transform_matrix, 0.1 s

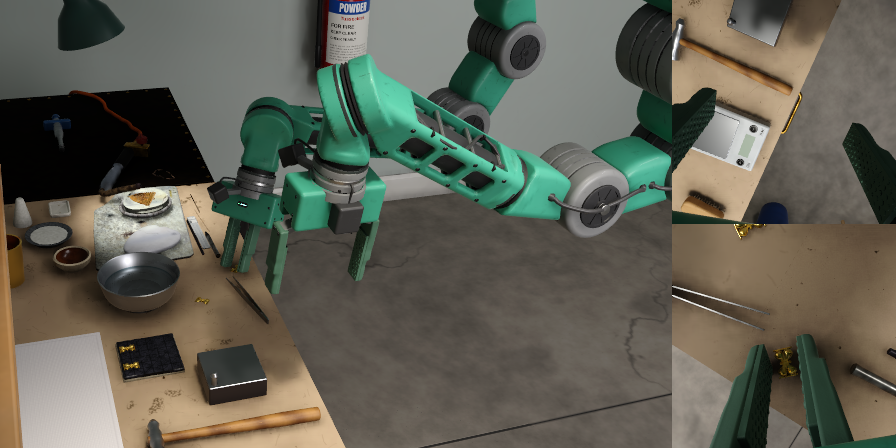R 493 -100 2, 31 29 -90, 68 -73 0, 21. L 480 248 218, 10 -10 -99, -99 -13 -9, 104. Base. Camera 807 1116 839, -32 -80 -51, -94 34 6
right matrix: 0.658 0.685 0.313 0.493 0.619 -0.729 0.293 -0.100 0.428 0.001 -0.904 0.002; gripper: 0.021
left matrix: 0.120 -0.988 0.101 0.480 -0.987 -0.130 -0.097 0.248 0.108 -0.088 -0.990 0.218; gripper: 0.104
base: 0.000 0.000 0.000

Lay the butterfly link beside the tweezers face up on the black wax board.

right matrix: 0.659 0.684 0.312 0.493 0.618 -0.730 0.293 -0.099 0.429 0.000 -0.904 0.000; gripper: 0.000
left matrix: 0.120 -0.988 0.101 0.480 -0.987 -0.130 -0.096 0.248 0.108 -0.088 -0.990 0.219
